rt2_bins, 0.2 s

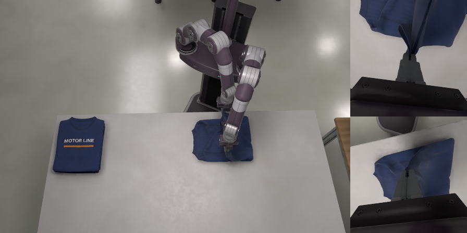R 276 153 189, -1 2 -100, -43 90 2, 4. L 494 255 191, 9 8 -99, -43 90 3, 3. Base. Camera 1096 236 1732, -39 -19 -90, -43 90 -1

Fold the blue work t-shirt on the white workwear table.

0 133 119 120 134 130 128 255 132 120 120 134 131 128 255 128 128 128
